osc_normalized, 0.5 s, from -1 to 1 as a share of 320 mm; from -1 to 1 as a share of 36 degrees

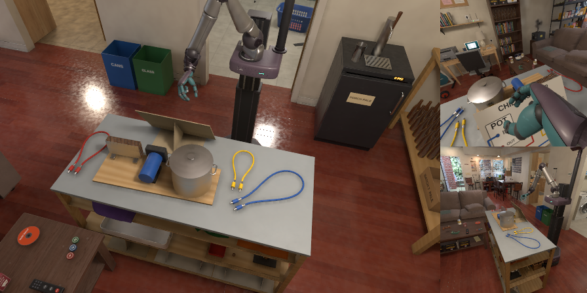R 427 -237 350, 41 55 -72, 78 -63 -3, 37, tips 15 21 124, 24 72 126, 6 73 125, -10 40 66, -21 39 60. Base. Camera 1568 188 1325, -65 -14 -75, -26 96 4

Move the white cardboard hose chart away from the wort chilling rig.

[0.130, -0.092, -0.044, -0.292, 0.254, 0.433, 0.25, 0.000, -0.015, 0.002, 0.000, 0.013, 0.001, 0.000, 0.006, 0.001, -0.002, 0.000, 0.003, 0.000, 0.000, 0.005, 0.000, 0.000, 0.000]
